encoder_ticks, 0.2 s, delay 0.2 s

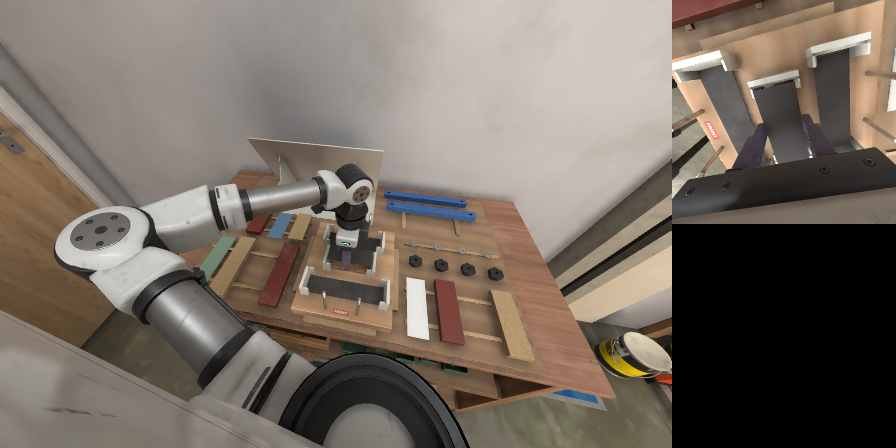R joints -82 103 89 128 79 83 37, 601 110 100, 0 0 -100, 99 13 0, 49. Torso joints 618. Base. Camera 246 26 590, 66 22 -72, 32 -95 0
1119,3218,3056,3500,2945,2997,2472,49,618,0,0,2048

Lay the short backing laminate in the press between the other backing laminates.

1126,3198,3096,3505,2985,2975,2464,46,618,0,0,2048
